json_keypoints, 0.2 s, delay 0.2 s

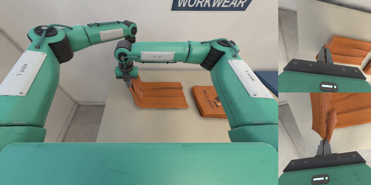R 498 63 254, 0 0 -100, 0 -100 0, 4. L 739 58 257, 0 0 -100, 0 -100 0, 5. Base. Head 0 53. Camera 131 2 668, 60 0 -80, 0 -100 0
{"right": {"points": [498.4, 63.6, 374.2, 497.8, 75.0, 254.2, 497.9, 51.2, 254.3]}, "left": {"points": [738.8, 57.7, 376.9, 738.6, 45.2, 256.9, 738.7, 70.0, 256.9]}, "base": [0.0, 0.0, 0.000], "head": [0.000, 0.919]}

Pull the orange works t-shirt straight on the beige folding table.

{"right": {"points": [499.1, 36.3, 360.3, 498.4, 51.2, 240.8, 498.5, 31.2, 240.0]}, "left": {"points": [737.5, 30.4, 363.1, 737.8, 22.3, 242.6, 737.9, 49.0, 243.8]}, "head": [0.000, 0.918]}
